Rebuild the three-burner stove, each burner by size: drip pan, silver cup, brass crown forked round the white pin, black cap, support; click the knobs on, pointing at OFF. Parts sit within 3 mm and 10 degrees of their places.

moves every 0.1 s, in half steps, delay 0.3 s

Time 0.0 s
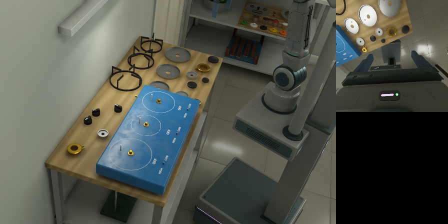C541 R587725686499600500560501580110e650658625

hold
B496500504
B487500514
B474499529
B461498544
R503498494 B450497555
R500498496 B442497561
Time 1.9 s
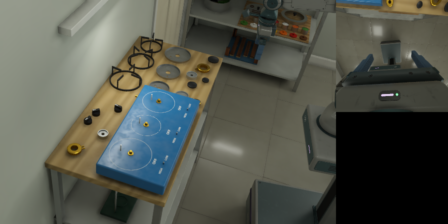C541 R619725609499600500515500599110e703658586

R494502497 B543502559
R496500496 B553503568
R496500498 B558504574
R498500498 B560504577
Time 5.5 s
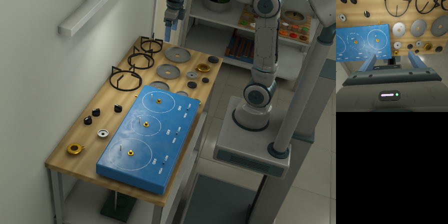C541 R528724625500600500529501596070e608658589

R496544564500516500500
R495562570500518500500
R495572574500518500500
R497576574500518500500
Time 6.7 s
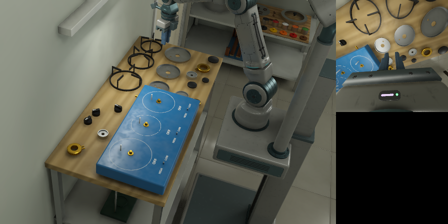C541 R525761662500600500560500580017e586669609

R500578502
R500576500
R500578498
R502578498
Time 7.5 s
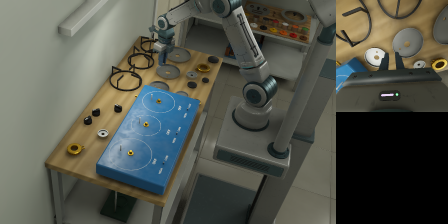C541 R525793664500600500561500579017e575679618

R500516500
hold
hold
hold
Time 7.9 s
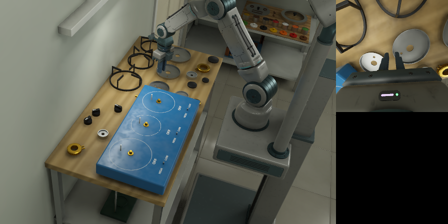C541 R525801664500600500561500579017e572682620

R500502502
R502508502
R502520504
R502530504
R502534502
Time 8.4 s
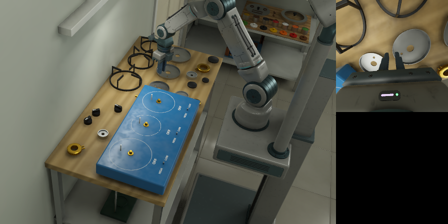C541 R525802664500600500561500579017e572683621

R502532500
R500524500
R500514500
R500506500
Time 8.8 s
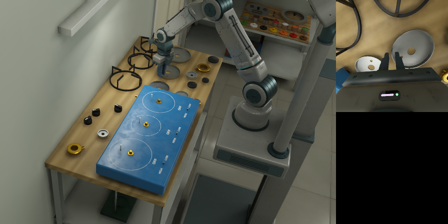C541 R526808665500600500561500579017e569686623

hold
hold
hold
R500498500500500502483
hold
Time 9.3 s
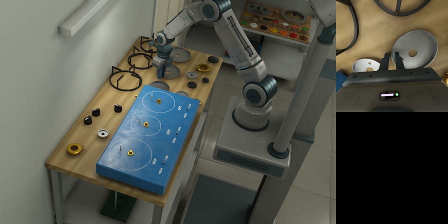C541 R526810665500600500561500579017e569687624

R500500500
hold
hold
hold
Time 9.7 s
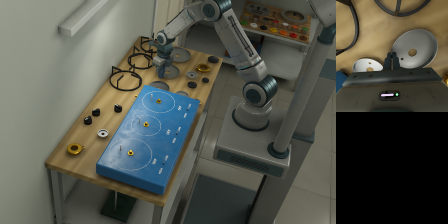C541 R526810665499600500561500579002e569687624

R500492500
R500478498500502500500
R497450488500510500500
R495426473500524498500
R489408451500544498500
R483404430500562500500
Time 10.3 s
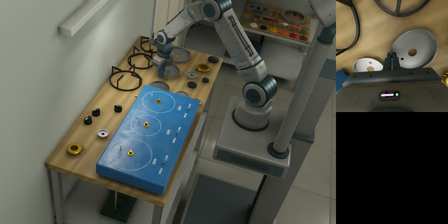C541 R525807665499600500562501578002e571684622

R478410413500576500500
R477422403500586500500
R475448401500590500500
R476474399500592500500
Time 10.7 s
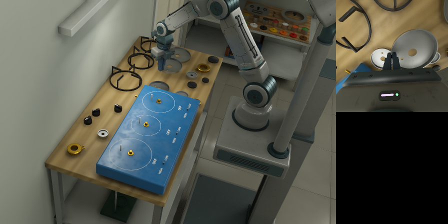C541 R523791656499600500582500558002e574676611

R476492399500592500500
R476498399500592500500
R477500405500588500500
R480502414500582500500
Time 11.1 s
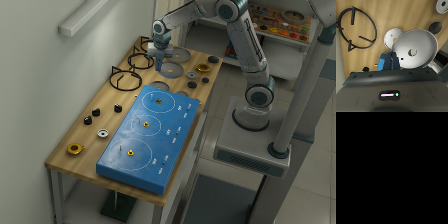C541 R519780635499600500600501499002e577670594

R484504432500564500500
R489506451500546500500
R493510473498526500500
R497514490
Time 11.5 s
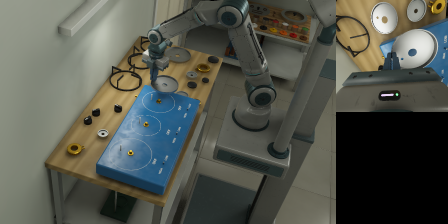C541 R514780615500600500580500440002e577669582

R500510498500502500500
hold
hold
hold
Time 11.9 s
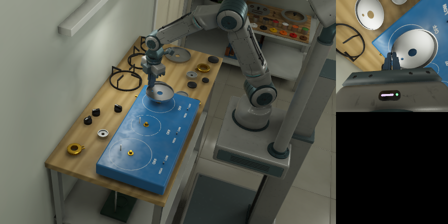C541 R513782608500600500565500424002e575670578

hold
R500502500498500500500
R500506500498502500500
R500508500
R500510500
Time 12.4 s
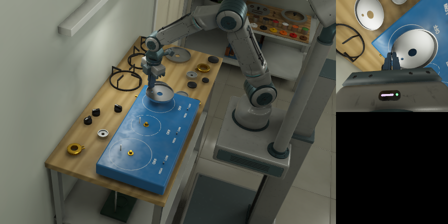C541 R513782608500600500565500424002e575670578

R500510500
R500510500
R500510500
R500510500
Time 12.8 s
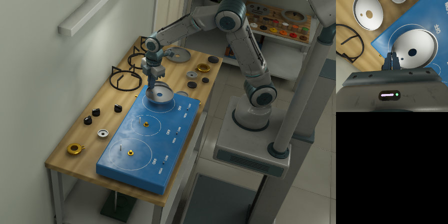C541 R513784608500600499564500423002e574671578

R500510500
R500510500
R500510500
R500510500
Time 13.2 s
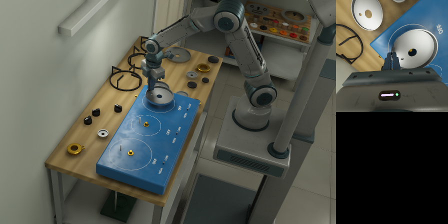C541 R513786608500600499564500423002e573672578

R500510500
R500510500
R500510500
R500510500
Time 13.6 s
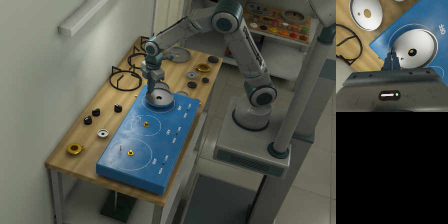C541 R513788608500600499564500423002e572672579

R500510500
R500510500
R502510500
R502510500
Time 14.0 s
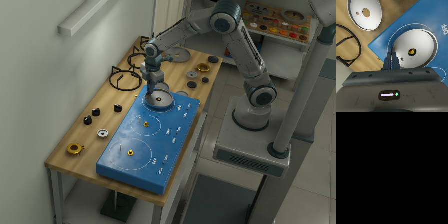C541 R513791608500600499564500423002e570673579

hold
hold
hold
R500500500500500500515
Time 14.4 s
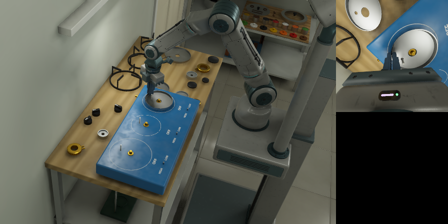C541 R513793608500600499564500423002e569674579

hold
hold
hold
R500494500
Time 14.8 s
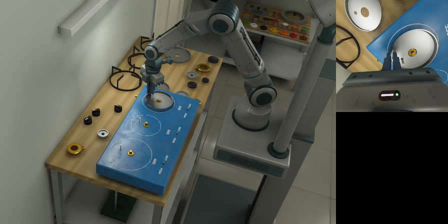C541 R513793608500600499564500423017e569674579

R502484502
R505474509500494500500
R514468517500486500500
R529474537500474500500
R546488561500460500500
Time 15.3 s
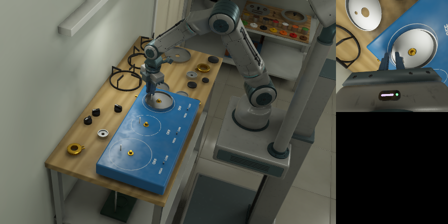C541 R513792608500600499564500423017e570673579

R562504582500446500500
R573516595500436500500
R571532593500436500500
R563548580500444500500
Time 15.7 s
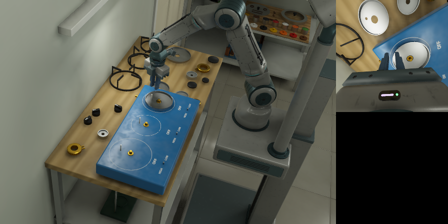C541 R520787618500600500580500440017e577669586

R547556559500456498500
R529554537500472498500
R514542519500486500500
R505524507
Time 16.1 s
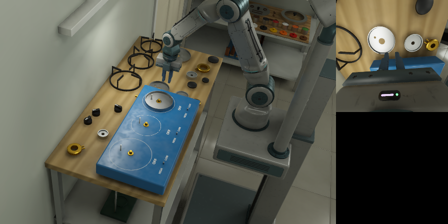C541 R532793634499600499597500474017e578670596

R502510502
hold
hold
hold
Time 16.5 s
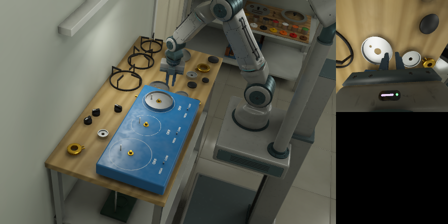C541 R536802640500600499599500487017e574674603

hold
R500502500
R500508500
R500518500
R498526500
R500532498
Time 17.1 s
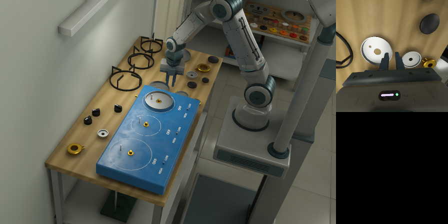C541 R536802640500600500599500487017e574674603

R500530500
R500522500500502500500
R500512500
R500504500
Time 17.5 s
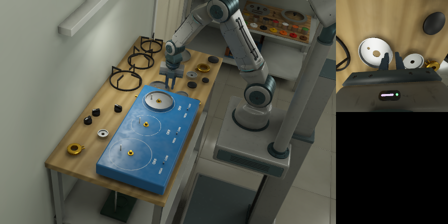C541 R536808639500600500599500487017e570677605

hold
hold
R500500500500500500483
hold
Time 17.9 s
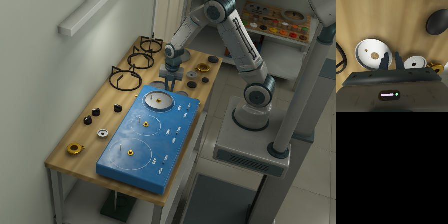C541 R536810640500600500599500486017e569678606

hold
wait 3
R500490500
R500476500
R500448500
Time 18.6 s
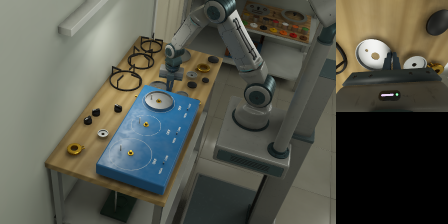C541 R536810640500600500599500486004e569678606

R500424498
R497406490500496500500
R494404475500494500500
R489412447500488500500
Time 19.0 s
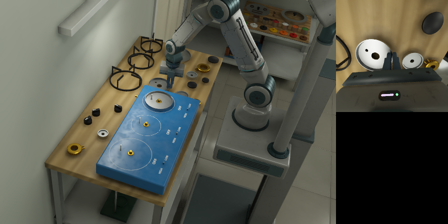C541 R536801639500600500599500486004e575673602

R484430416500480500500
R477458387500474498500
R472482371500470498500
R471496365500468500500
